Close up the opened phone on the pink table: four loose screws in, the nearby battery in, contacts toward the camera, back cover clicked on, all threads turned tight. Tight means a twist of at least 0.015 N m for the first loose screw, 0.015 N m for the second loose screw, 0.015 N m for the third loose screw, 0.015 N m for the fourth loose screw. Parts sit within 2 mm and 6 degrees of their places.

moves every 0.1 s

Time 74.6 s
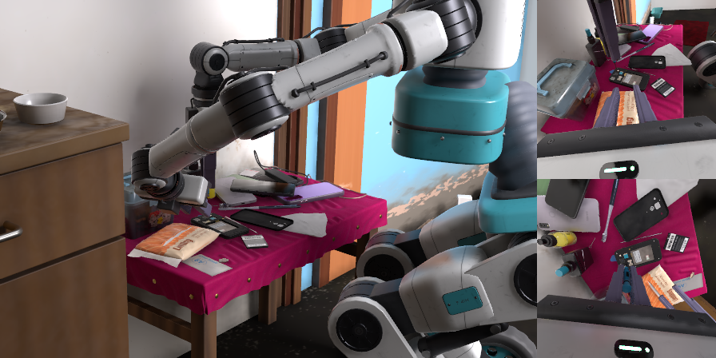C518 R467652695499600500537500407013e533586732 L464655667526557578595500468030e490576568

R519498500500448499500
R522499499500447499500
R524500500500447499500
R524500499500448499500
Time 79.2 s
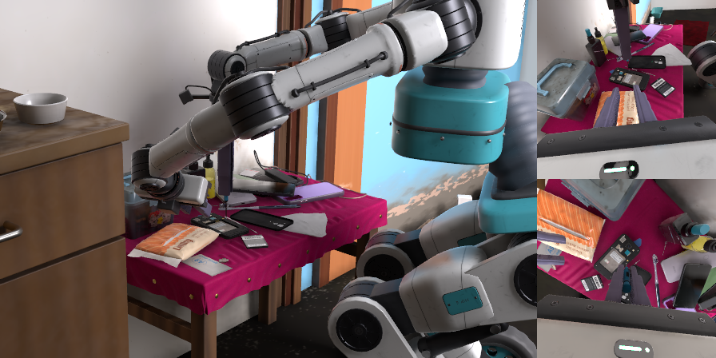C518 R476656696500600500520501598013e535579742 L464655667526557578595500468030e490576568

hold
R500501500
R500503500
hold
hold
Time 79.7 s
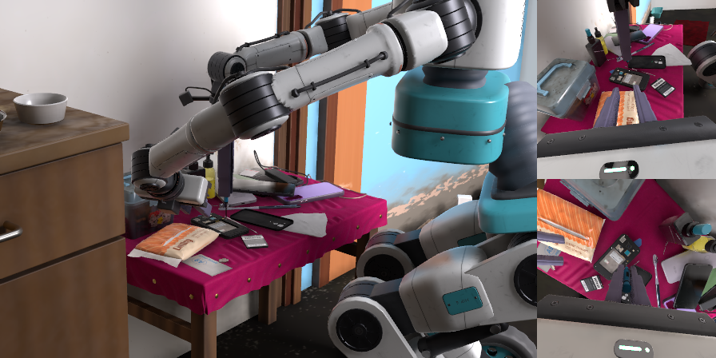C518 R476657696500600500520501598013e535579742 L464655667526557578595500468030e489576568

hold
R500502500501501500500
R500503500501505500500
R500504500500524500500e500501499
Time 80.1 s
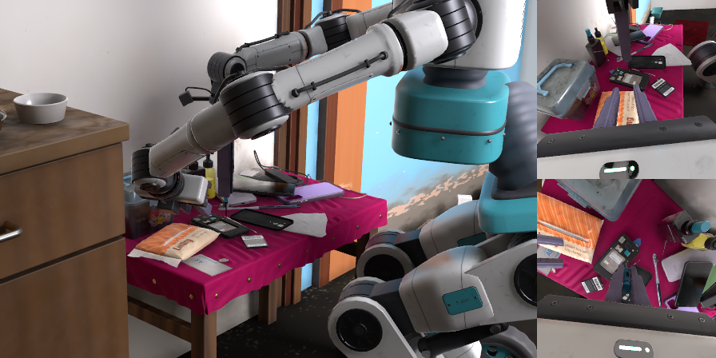C518 R476657696500600501528499596013e534579742 L464655667526557578595500468030e489576568

R500504501500545500500
R501504501500555500500
R501504501500558501500
R502504501500558501500
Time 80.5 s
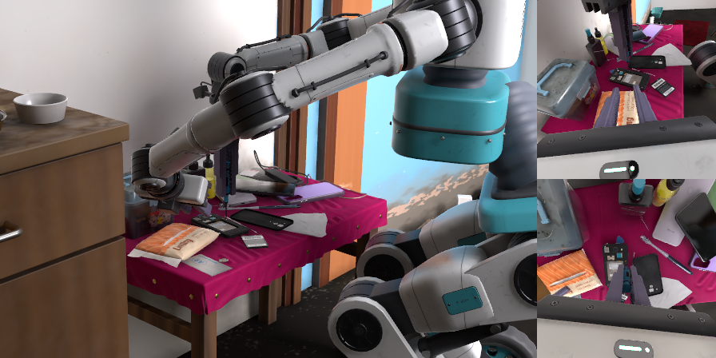C518 R476657696500600501589500545013e535582741 L464655667526557578595500468030e490576568

R502504501499558500500
R502504501499557500500
R502504500500557500500e504509498
R502504500500558500500e503509497
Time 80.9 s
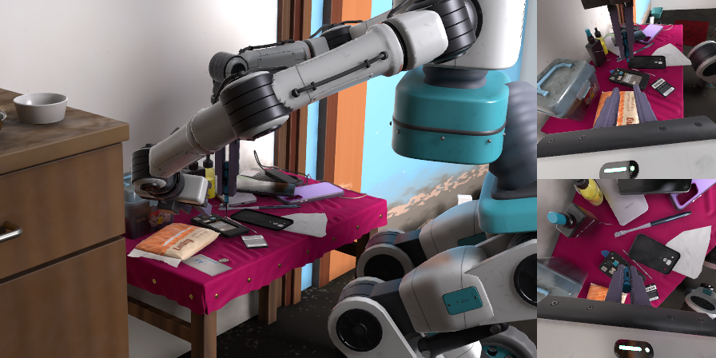C518 R477657696500600501592500462013e537586740 L464655667526557578595500468030e490576568

R501504500500558500500e504511496
R501504499500558500500e505512495
R501504499500558500500e505512494
R501504499499557500500e506512494
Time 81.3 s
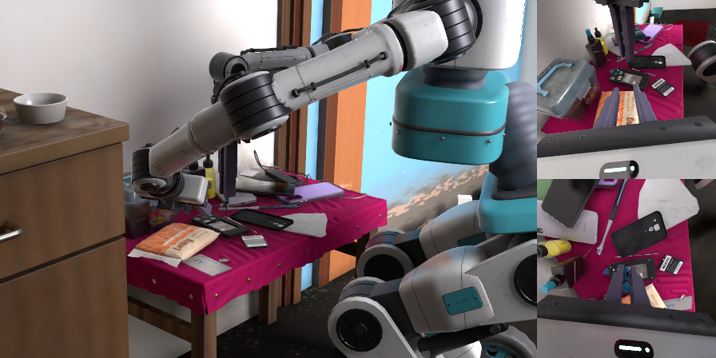C518 R477657696500600501530501405013e539590738 L464655667526557578595500468030e489576568

R501504499499557500500e506513494
R500504499500558500500e505512493
R500504499500558500500
R500504499500557501500
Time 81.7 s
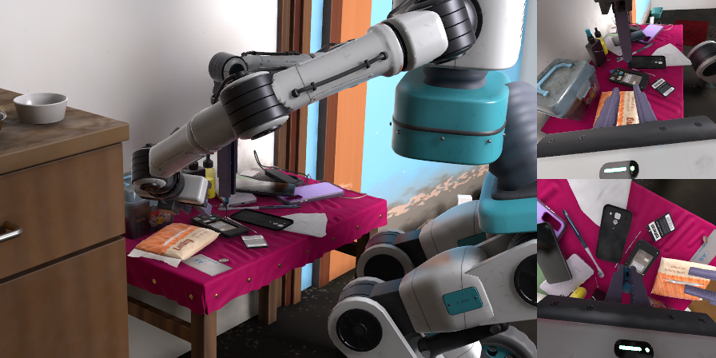C518 R477657695500600501447501415013e540595735 L464655667526557578595500468030e489576568

R500504500500557501500
R500504500499558500500
R500504500499558500500
R500504500500558500500
